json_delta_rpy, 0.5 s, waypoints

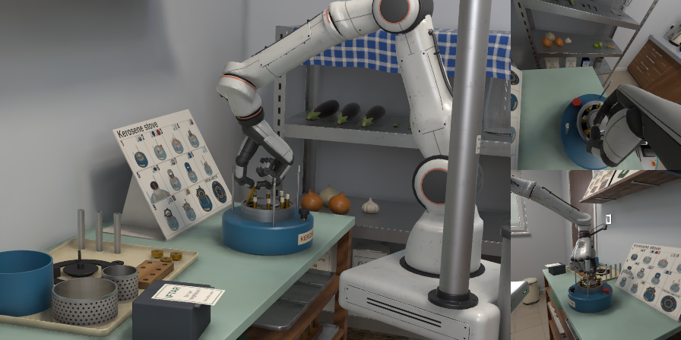R 574 27 133, 27 12 -95, -36 -91 -22, 0, tips 25 53 154, 26 78 156, 9 64 89, -14 61 79, -31 59 72. Base. Camera -789 1433 607, 68 -70 -21, -72 -70 2

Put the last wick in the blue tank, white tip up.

{"arm": {"position": {"x": -1.8, "y": -1.0, "z": -8.3}, "rotation": {"roll": -0.5, "pitch": 1.5, "yaw": -0.4}, "thumb": {"thumb_x": 1.0, "thumb_y": 6.9, "thumb_z": -3.1}, "index": {"index_x": 1.1, "index_y": -6.5, "index_z": -3.1}, "middle": {"middle_x": 0.0, "middle_y": -0.5, "middle_z": 0.3}, "ring": {"ring_x": -0.4, "ring_y": -0.4, "ring_z": 0.1}, "little": {"little_x": 0.7, "little_y": -0.3, "little_z": 0.4}}, "base": {"forward": 0.1, "left": -0.1, "turn_left": 0.0}}
